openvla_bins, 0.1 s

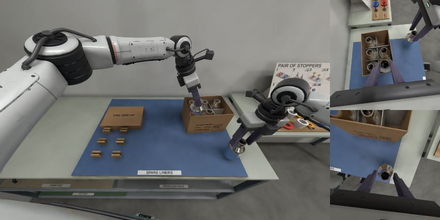R 324 137 469, 0 71 71, 100 -6 6, 62. L 155 -44 524, 42 61 67, 8 71 -70, 35. Base. Head 9 45. Camera 1332, 0 -71 -71

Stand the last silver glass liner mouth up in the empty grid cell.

128 128 128 128 128 128 57 129 138 138 128 128 128 53 128 128 128 128 128
